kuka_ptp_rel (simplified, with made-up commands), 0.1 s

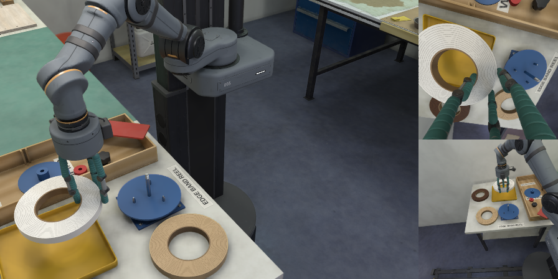R joints 72 -10 42 79 -19 70 -137, 314 -527 139, 0 2 -100, -82 57 1, 56. Torso joints 739. Base. Camera 1052 -700 833, -66 45 -61, 56 83 0

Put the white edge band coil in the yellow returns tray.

PTP_REL {A1 -0.09, A2 0.83, A3 4.31, A4 -4.33, A5 0.01, A6 0.01, A7 -0.75}
GRIP(42.6)
